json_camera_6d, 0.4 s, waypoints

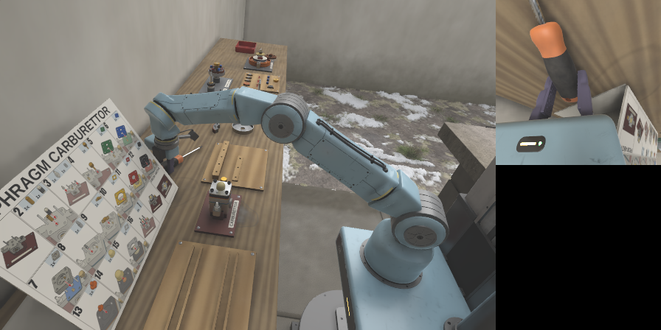R -241 10 887, -9 79 61, 83 40 -39, 32. Camera 579, 8 -79 -60
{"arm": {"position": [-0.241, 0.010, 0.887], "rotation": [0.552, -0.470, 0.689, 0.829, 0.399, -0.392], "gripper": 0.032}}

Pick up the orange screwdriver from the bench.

{"arm": {"position": [-0.238, -0.010, 0.875], "rotation": [0.546, -0.469, 0.694, 0.833, 0.394, -0.389], "gripper": 0.022}}
